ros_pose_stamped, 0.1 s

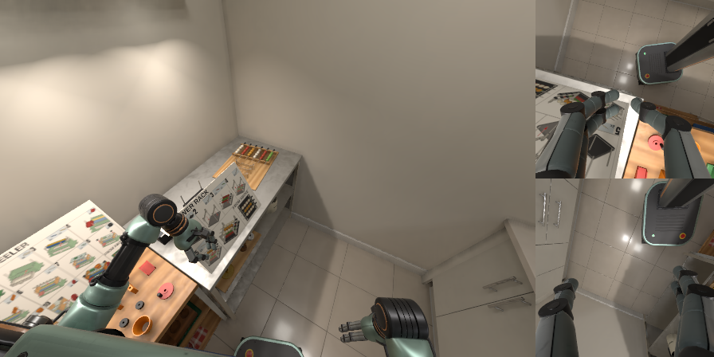R 225 -278 985, -3 -12 -99, -7 99 -11, 126, tips 0 -75 146, 12 74 147, -12 74 147. L 366 244 1086, 0 -33 -94, -99 15 -6, 15, tips 0 17 146, 12 -16 147, -12 -15 147. Base. Head 7 44. Camera 134 11 1680, 71 9 -70, 13 -99 0
right_pose: {position: {x: 0.2249, y: -0.2776, z: 0.9845}, orientation: {x: 0.032, y: -0.998, z: 0.058, w: 0.017}}
right_gripper: {position: 0.1261}
right_thumb: {thumb_x: 0.0000, thumb_y: -0.0749, thumb_z: 0.1456}
right_index: {index_x: 0.0115, index_y: 0.0736, index_z: 0.1467}
right_middle: {middle_x: -0.0115, middle_y: 0.0736, middle_z: 0.1467}
left_pose: {position: {x: 0.3657, y: 0.2443, z: 1.0861}, orientation: {x: 0.637, y: -0.752, z: 0.130, w: 0.109}}
left_gripper: {position: 0.0152}
left_thumb: {thumb_x: 0.0000, thumb_y: 0.0171, thumb_z: 0.1458}
left_index: {index_x: 0.0115, index_y: -0.0155, index_z: 0.1468}
left_middle: {middle_x: -0.0115, middle_y: -0.0149, middle_z: 0.1468}
base: {forward: 0.0000, left: 0.0000, turn_left: 0.000}
head: {pan: 0.131, tilt: 0.772}

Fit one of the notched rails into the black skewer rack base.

right_pose: {position: {x: 0.2240, y: -0.2776, z: 0.9847}, orientation: {x: 0.032, y: -0.998, z: 0.058, w: 0.016}}
left_pose: {position: {x: 0.3649, y: 0.2442, z: 1.0864}, orientation: {x: 0.637, y: -0.752, z: 0.131, w: 0.109}}
left_gripper: {position: 0.0157}
left_thumb: {thumb_x: 0.0000, thumb_y: 0.0171, thumb_z: 0.1459}
left_index: {index_x: 0.0115, index_y: -0.0149, index_z: 0.1469}
left_middle: {middle_x: -0.0115, middle_y: -0.0152, middle_z: 0.1469}
base: {forward: 0.0437, left: -0.0164, turn_left: 0.011}
